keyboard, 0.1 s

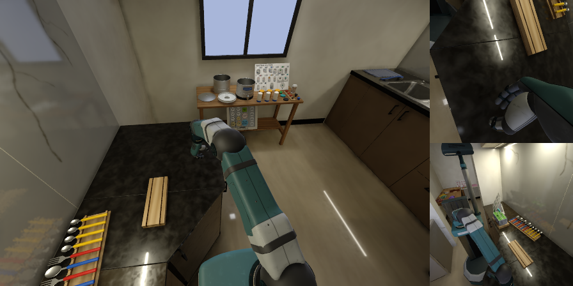R -64 728 675, 45 77 45, -71 62 -33, 28, tips 15 25 124, 24 68 126, 6 68 125. Base. Camera 820, 0 69 72, 100 0 0

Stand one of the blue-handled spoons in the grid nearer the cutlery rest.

> x1 B 1 0 0.1
